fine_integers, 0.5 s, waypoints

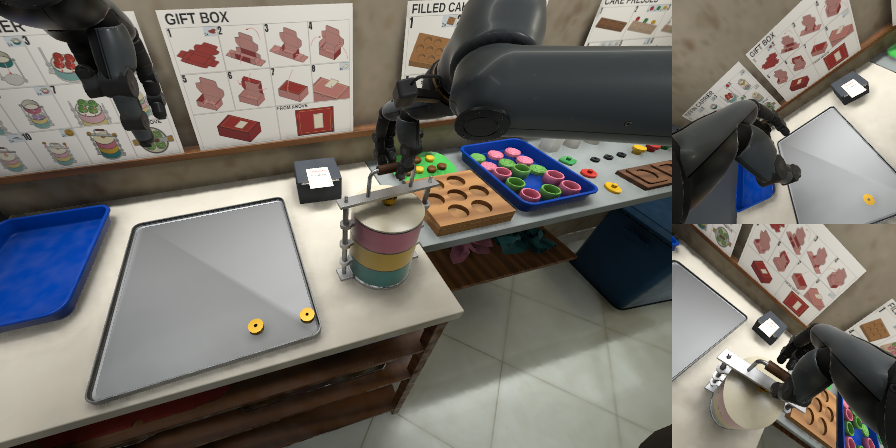R 523 -153 262, 1 2 -100, 97 24 1, 30, tips 16 24 123, 26 70 125, 6 70 124, -13 40 67. L 468 163 378, 0 0 -100, -97 -23 0, 31, tips 17 -14 123, 26 -78 125, 6 -44 75, -13 -40 66. Base. Head -7 43. Camera 132 -10 512, 72 -9 -69, -12 -99 0
52347,-15252,26208,-19397,-24699,-290,2995,1626,2368,12316,2564,7029,12493,560,6997,12441,-1310,4025,6680,46807,16256,37759,-24605,19454,-26,3093,1690,-1352,12349,2637,-7807,12492,560,-4382,7470,-1312,-4024,6615,0,0,0,-1216,7587

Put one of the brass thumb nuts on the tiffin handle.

51263,-7433,28724,-19370,-24673,-229,3354,1721,2174,12316,2563,7225,12399,560,7094,12439,-1314,4026,6692,46780,16306,37772,-24607,19454,-28,3145,1706,-1376,12348,2602,-7737,12492,560,-4384,7480,-1318,-4023,6625,-7,2,4,-1170,7589
